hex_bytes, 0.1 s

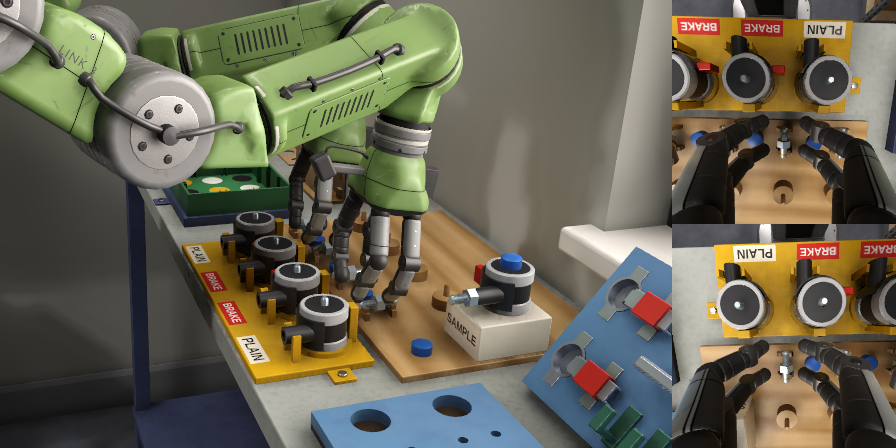R 52 398 866, -16 98 -6, -36 0 93, 31, tips 18 -24 146, 18 24 146, -18 24 147, -18 -24 146. L -6 397 1019, -17 98 -6, -35 0 94, 33, tips 18 24 146, 18 -24 147, -18 -24 146, -18 25 146. Base. Camera 442, 2 36 93, 100 -5 0

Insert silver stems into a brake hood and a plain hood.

8037FC825800800800CCB8008177FE8007E17FD8007E17FD8008297FF801801822800800800CB58007FE7F28008027F0800800800800800800800800800
